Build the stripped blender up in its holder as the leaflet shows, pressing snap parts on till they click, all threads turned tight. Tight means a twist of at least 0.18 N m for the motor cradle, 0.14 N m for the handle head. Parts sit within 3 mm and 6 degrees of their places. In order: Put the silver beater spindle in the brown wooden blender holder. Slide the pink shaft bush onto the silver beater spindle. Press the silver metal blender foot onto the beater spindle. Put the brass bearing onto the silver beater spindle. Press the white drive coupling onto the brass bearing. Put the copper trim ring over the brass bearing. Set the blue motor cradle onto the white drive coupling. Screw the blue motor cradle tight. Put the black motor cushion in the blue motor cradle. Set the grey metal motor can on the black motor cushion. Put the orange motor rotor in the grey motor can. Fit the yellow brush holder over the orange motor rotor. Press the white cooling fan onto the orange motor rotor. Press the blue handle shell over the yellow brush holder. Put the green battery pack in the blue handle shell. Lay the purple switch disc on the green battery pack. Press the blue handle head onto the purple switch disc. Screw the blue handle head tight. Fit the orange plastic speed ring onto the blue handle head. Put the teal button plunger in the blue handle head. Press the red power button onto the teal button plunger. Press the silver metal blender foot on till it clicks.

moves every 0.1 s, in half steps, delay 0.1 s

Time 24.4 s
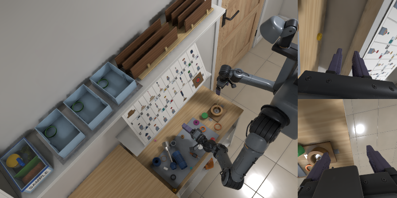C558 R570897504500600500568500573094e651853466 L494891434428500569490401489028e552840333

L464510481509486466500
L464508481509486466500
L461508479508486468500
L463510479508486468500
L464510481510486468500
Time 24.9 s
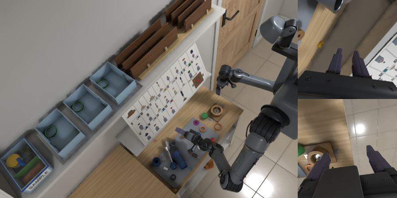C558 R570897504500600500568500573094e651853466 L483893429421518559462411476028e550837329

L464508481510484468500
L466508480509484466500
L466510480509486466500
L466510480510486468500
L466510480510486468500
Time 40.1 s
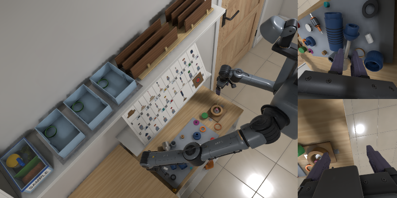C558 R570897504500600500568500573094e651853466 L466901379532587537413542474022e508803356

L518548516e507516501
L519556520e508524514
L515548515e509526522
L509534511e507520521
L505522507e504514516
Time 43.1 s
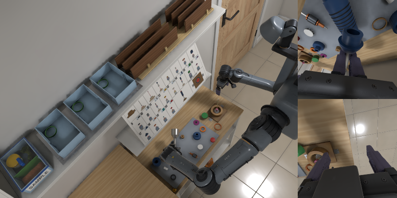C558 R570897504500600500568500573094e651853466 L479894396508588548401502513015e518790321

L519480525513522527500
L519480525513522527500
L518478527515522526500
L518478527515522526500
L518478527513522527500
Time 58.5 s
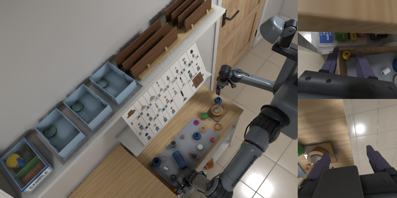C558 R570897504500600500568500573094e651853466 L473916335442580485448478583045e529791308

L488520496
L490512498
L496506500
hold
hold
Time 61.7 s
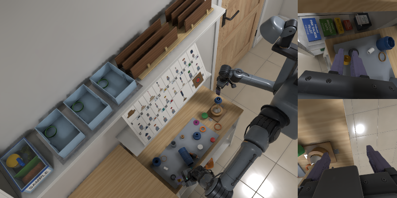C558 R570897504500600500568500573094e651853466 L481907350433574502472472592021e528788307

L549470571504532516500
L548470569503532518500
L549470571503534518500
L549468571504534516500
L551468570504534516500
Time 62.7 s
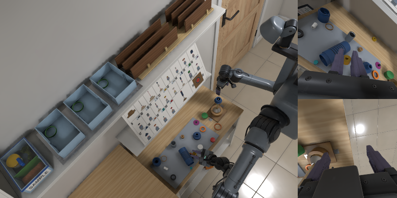C558 R570897504500600500568500573094e651853466 L508890388431552551539468586021e535800306

L555470568504534514500
L555470568504534516500
L555470568504532516500
L554470566504532514500
L554468566504534514500
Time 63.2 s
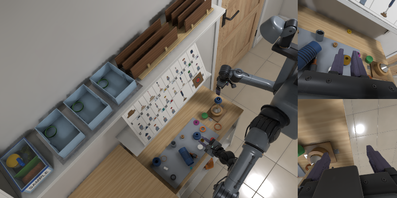C558 R570897504500600500568500573094e651853466 L523882407444541572568474568021e537804307

L554468566502534514500
L556470567502534514500
L558470567504534514500
L556470566504534514500
L555470564504534514500
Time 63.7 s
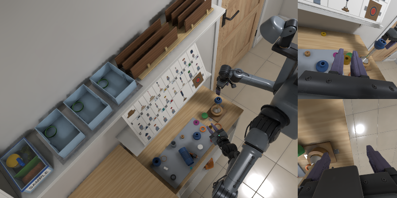C558 R570897504500600500568500573094e651853466 L538873425464533587589483543021e536808310

L557470563504534514500
L557470563504532514500
L554472562504532514500
L545476551503528512500
L532482534501520508500
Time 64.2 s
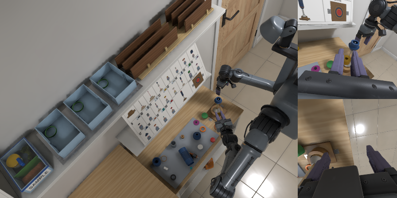C558 R570897504500600500568500573094e651853466 L555864444491526596599497510021e534813316

L516492517500510504500
hold
hold
hold
hold
L498500512
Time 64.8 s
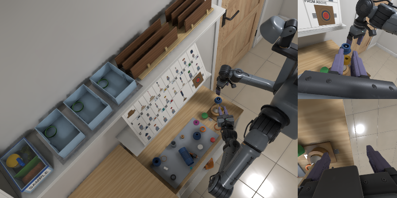C558 R570897504500600500568500573094e651853466 L558863448497526597600500504021e533814317

L498502527
L499502544e497530529
L498502553
L498502557
L498502557
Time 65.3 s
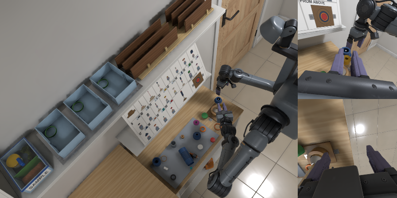C558 R570897504500600500568500573094e651853466 L558863456497526597600500504021e533820323

L498502557
L496504554498500501500
L498512542
L499520529
L501526513
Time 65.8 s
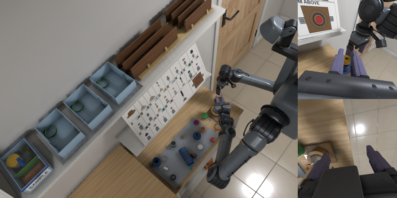C558 R570897504500600500568500573094e651853466 L557865471496526596600500504021e535829334

L499522503
L499516498
L500510500
L500506500
L500502500
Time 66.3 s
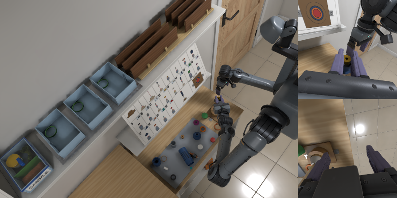C558 R570897504500600500568500573094e651853466 L557870473496526596600500504021e536832336

hold
hold
L500500500500500500515
hold
hold
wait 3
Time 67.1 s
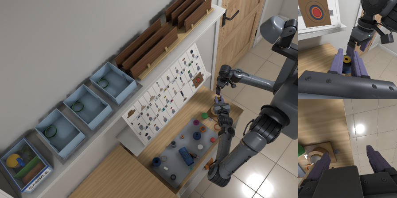C558 R570897504500600500568500573094e651853466 L557870473496526596600500504031e536832336

hold
hold
L501498493
L500496480
L499496461500500500503
L493496442497498499500
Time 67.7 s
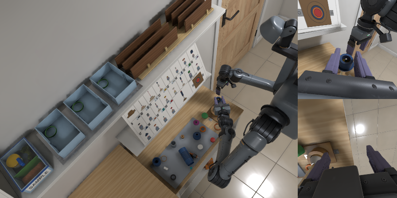C558 R570897504500600500568500573094e651853466 L557869470496526596600500504036e536831334

L472506434491494495500
L445518432483488490500
L426526431477482486500
L419528432474482485500
L420530434474482485500
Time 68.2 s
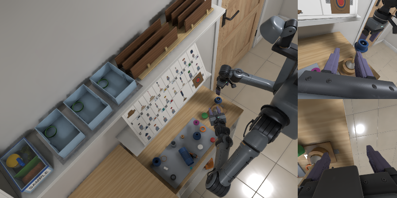C558 R570897504500600500568500573094e651853466 L544873451490541591599493515039e531817322

L418530434474482485500
L420530434472480486500
L419530432472480486500
L421530431474482485500
L419528432474482485500
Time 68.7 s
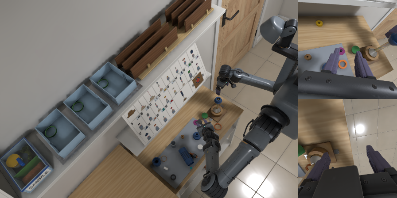C558 R570897504500600500568500573094e651853466 L522882433482564575593485535039e525800316

L421530431472482486500
L421528431472482486500
L423528430474482485500
L423528430474482485500
L423528430472482486500
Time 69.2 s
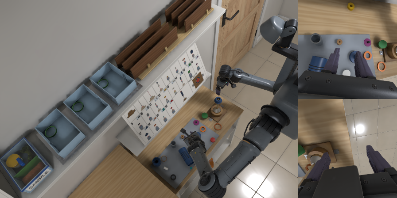C558 R570897504500600500568500573094e651853466 L498891411482584551581483556039e522788314

L423528430472482486500
L426528431474482485500
L425526430474480485500
L425526430472480486500
L425526430472482486500
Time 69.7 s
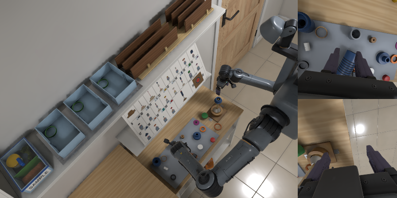C558 R570897504500600500568500573094e651853466 L479897394487595529569488571039e520791318

L425526430472482484500
L425526430472482484500
L436522440475484487500
L452516453481488491500
L471510471489494494500
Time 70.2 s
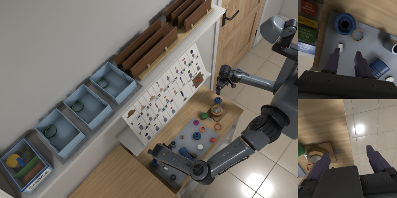C558 R570897504500600500568500573094e651853466 L460904376499600504555497584039e514801332

L486506488
L497502497498500501500
hold
hold
L498516501498498501500
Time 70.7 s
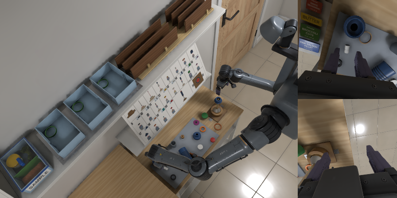C558 R570897504500600500568500573094e651853466 L457905373500600501553499585039e513803337

L496536502498494501500
L497554503500490500500
L498562501500490500500
L498552501498494501500
L498536501
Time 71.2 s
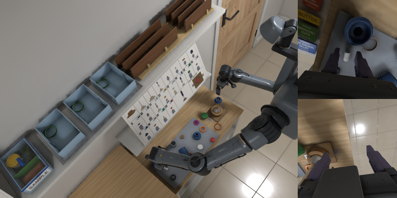C558 R570897504500600500568500573094e651853466 L457917373501600500548500588039e513809344

L498524501
L500518500
hold
hold
L498500501501500502461
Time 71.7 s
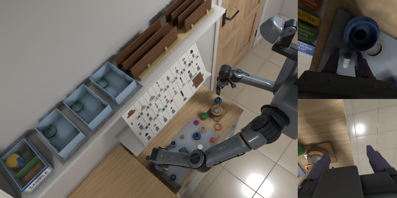C558 R570897504500600500568500573094e651853466 L457922373500600499547501588039e513812349

L500500500
hold
hold
hold
hold
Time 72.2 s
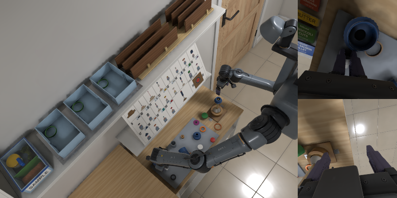C558 R570897504500600500568500573094e651853466 L457922373499600500547501588015e513812348

hold
hold
L500488500
L500474500
L499458498
L503448501
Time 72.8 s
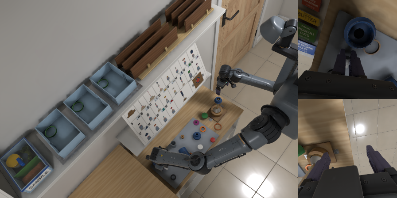C558 R570897504500600500568500573094e651853466 L457918373499600500547501588015e513810346

L514446512505502502500
L528450525512508504500
L547460539521514509500
L560470551526518511500
L567474557529520512500
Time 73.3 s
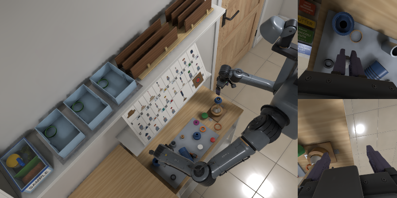C558 R570897504500600500568500573094e651853466 L464905380494599511554494584015e515802331

L566472559531520511500
L568472558531518511500
L567472557531518513500
L567472556530520514500
L567472557530520514500
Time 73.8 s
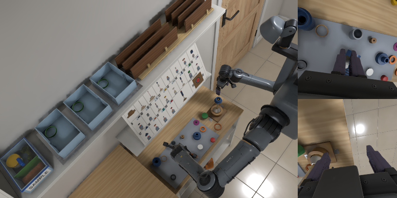C558 R570897504500600500568500573094e651853466 L483897395487591538569480569015e521790316

L567472557530520514500
L569470556530520514500
L569470556529518512500
L569470556529518512500
L566470555530520514500
